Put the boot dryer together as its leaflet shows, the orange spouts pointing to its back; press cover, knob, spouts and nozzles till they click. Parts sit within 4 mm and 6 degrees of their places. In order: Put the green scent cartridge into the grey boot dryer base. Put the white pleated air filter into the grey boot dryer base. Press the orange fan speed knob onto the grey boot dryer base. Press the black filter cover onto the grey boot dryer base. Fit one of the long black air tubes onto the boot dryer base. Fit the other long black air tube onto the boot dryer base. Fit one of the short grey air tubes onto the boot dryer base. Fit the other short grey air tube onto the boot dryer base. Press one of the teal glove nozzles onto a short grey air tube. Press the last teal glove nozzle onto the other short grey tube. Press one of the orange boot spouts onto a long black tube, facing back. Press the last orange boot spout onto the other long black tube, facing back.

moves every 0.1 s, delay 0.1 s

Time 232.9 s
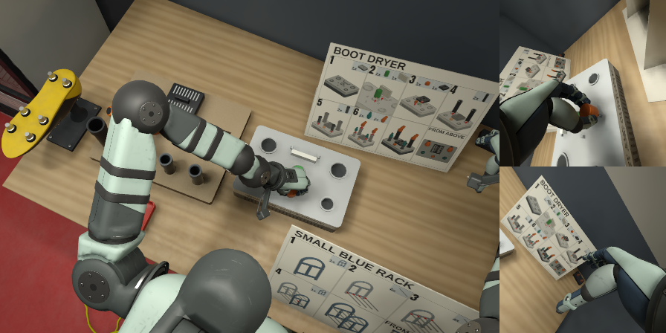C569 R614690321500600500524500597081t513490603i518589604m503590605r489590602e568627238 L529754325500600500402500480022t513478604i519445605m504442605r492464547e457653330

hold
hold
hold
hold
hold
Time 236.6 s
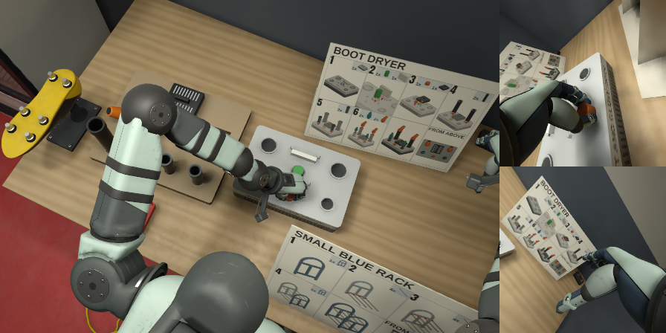C569 R614689321500600500524500597081t513490603i518589604m503590605r489590602e568627239 L528762325499600497402499481018t514476603i520448604m503444604r492464547e459660333

L499496501
L499495501
hold
L499496501
Lt503467483m502518492
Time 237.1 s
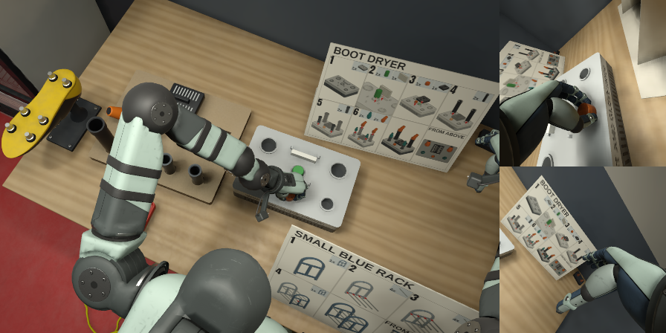C569 R614689321500600500524500597081t513490603i518589604m503590605r489590602e568627238 L528762325498600497402498481018t514476604i520447604m503443604r492464547e459659333

Lt502474489i498511496m501514494
L499497501t500491498i499504499m500505499
L499498501t499500500i499500500m498500500
L499499501t499500500i500499500m499499500
Lt499500500
Li500499500m500499500
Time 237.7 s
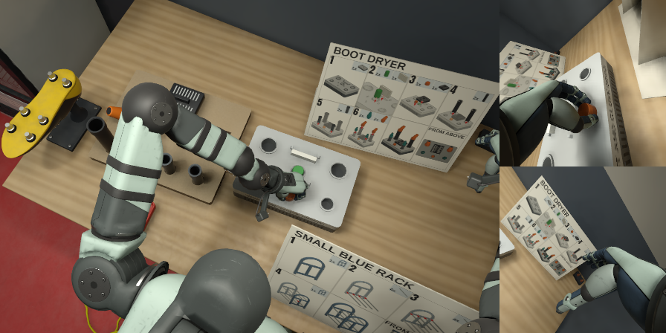C569 R614689321500600500524500597081t513490603i518589604m503590605r489590602e568626238 L528762325499600497402498480022t515479604i521446605m502442605r492464547e459659333

Lt500502499i500498500m500497500
Lt499507499i500492500m501493500r500501502
L499498500t498512499i500487500m502490500r500502505
L499492499t497514500i499486500m502488500r500502506
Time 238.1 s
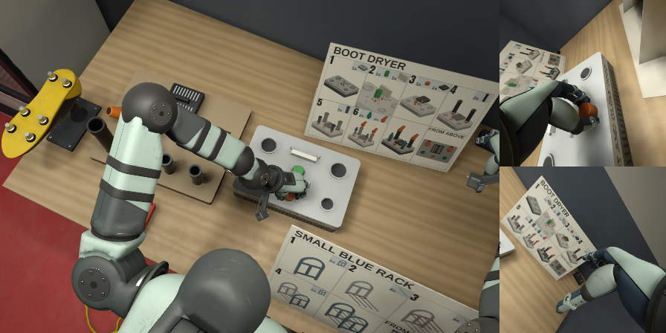C569 R614689321500600500524500597081t513490603i518589604m503590605r489590602e568627238 L528761326499600497402498480031t515483604i521441605m503437605r492465548e459659333

L498484499t498512500i499487500m502488500r500501505
L493477503500498500500t499508501i499491501m501490501r500500504
L488473509500496500500m501495500
L478475519500492500500i500498500m501499500
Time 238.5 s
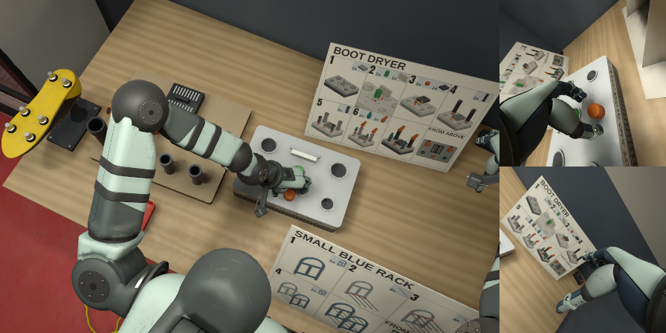C569 R614690321500600500524500597081t513490603i518589604m503590605r489590602e568627238 L527754327499600497402498478060t512496604i520425605m505423605r492466554e456654331

L469481529500489500500m500501500
L463487534500487499500m500501500
L462492536501486499500e462500501
L462496536501486500500e465503501
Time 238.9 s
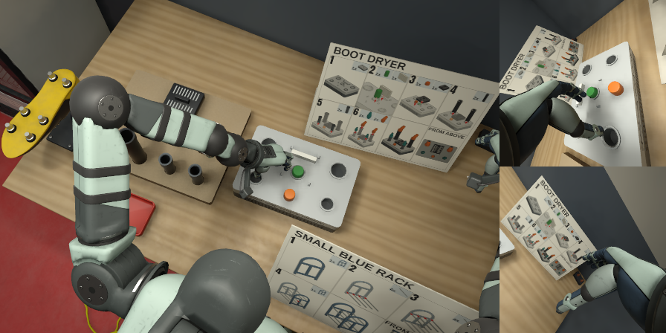C569 R614689321500600500524500597081t513490603i518589604m503590605r489590602e568627238 L514747340500600497407499462061t512497605i520424605m505424605r492466555e442648330

L462498535500487501500
L462499535500486500500
L462501536501486500500
L463502536501486500500
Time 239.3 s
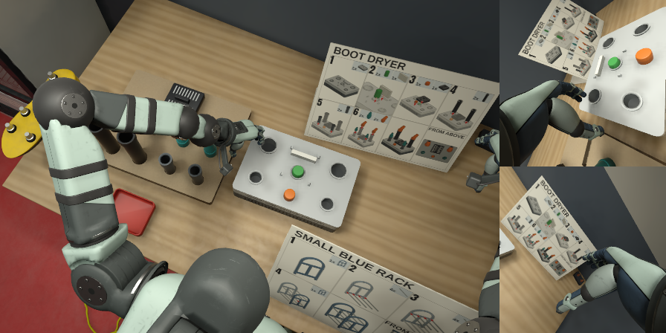C569 R614689321500600500524500597081t513490603i518589604m503590605r489590602e568627238 L498746355500600498417499444061t512497605i520424605m505424605r492466555e428650329

L463503535501486500500
L463505535501486500500
L463505536500486500500
L463506535500486500500e485512501
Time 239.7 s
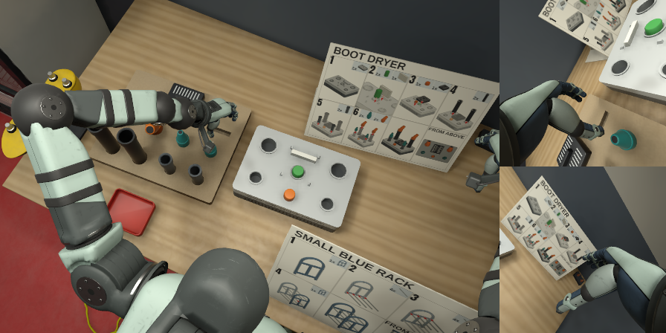C569 R614689321500600500524500597081t513490603i518589604m503590605r489590602e568627238 L483748371501600499430500428061t512497605i520424605m505424605r492466555e418653329

L463507535501486501500e487513502
L463508535501487501500
L463509534501487500500
L465510532501487500500
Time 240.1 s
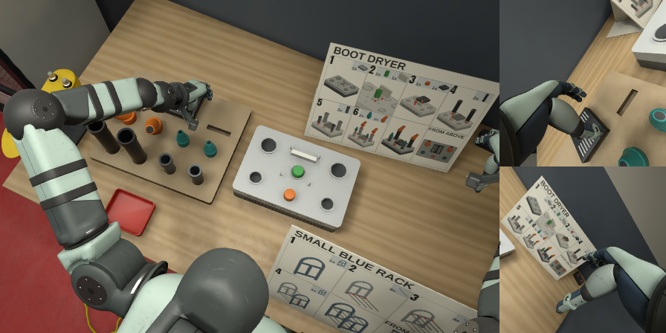C569 R614689321500600500524500597081t513490603i518589604m503590605r489590602e568627238 L467752387500600499446500416061t512497605i520424605m505424605r492466555e412658329

L469510529500488500500
L478509521500491500500
L486508513501494501500
L493504506
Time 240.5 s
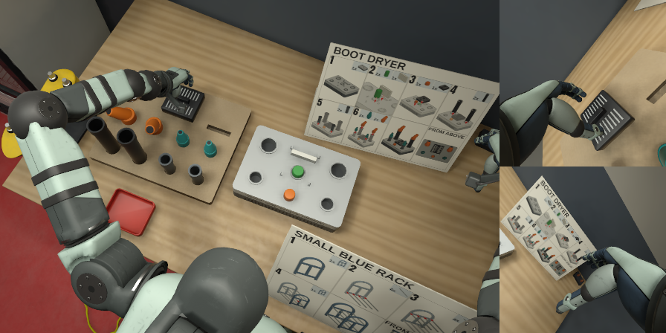C569 R614689321500600500524500597081t513490603i518589604m503590605r489590602e568627238 L456756398501600499459500409061t512497605i520424605m505424605r492466555e411663331

hold
hold
hold
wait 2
L502499498
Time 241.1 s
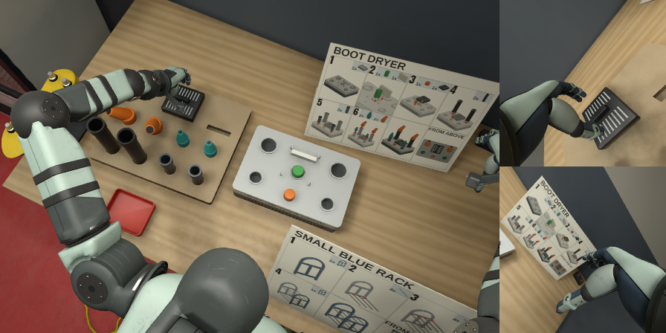C569 R614689321500600500524500597081t513490603i518589604m503590605r489590602e568627238 L455757399500600500461500408061t512497605i520424605m505424605r492466555e412664332

hold
hold
hold
L500505499t500497500i500504500m500503500
